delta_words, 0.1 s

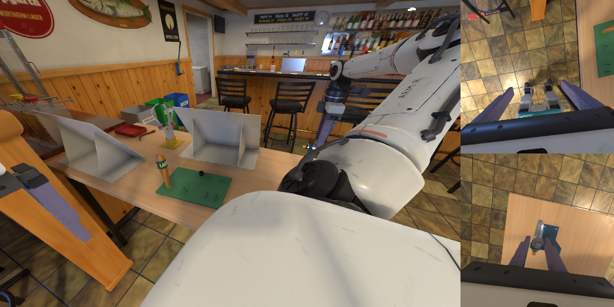R 369 319 554, 1 100 -1, -32 -1 -95, 38. L -262 238 64, 0 100 0, 41 0 91, 128. Base. Head -66 34. Camera 1394, 0 57 82, 100 0 0

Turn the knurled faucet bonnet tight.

R right 0 ccw 29 tipleft 1 L right 0 B500500500 E500500
